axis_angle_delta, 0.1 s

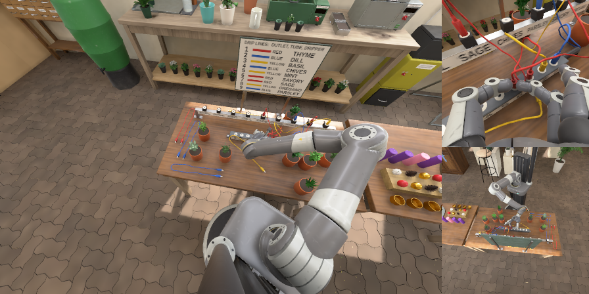R 587 249 63, 82 -8 -57, -15 -98 -9, 6, tips 0 -18 159, 30 94 177, 0 11 160, -30 95 176. Base. Head 35 61. Camera -6 194 859, 40 28 -87, 57 -82 0

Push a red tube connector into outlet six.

position: 0.0 0.0 -0.6; rotation: -0.83 0.55 -0.01 0.2; gripper: 0.0; thumb: 0.0 1.7 -1.1; index: 0.0 0.0 0.0; middle: 0.0 -2.4 -1.6; ring: 0.0 0.0 0.0
base: 0.0 0.0 0.0
